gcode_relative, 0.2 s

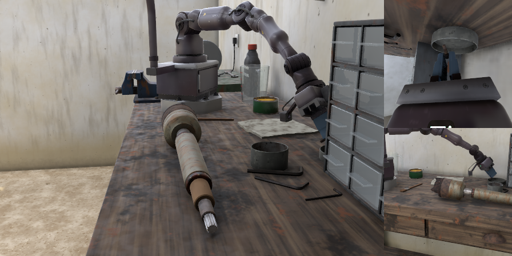R 549 -407 942, 51 -37 -77, 37 91 -19, 9. Camera 626 -1290 1169, -42 87 -25, 90 43 -2

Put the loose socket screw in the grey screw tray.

G91 G1 X9.0 Y-9.6 Z-12.0 A-2.2 B-3.4 C0.1 S0.0
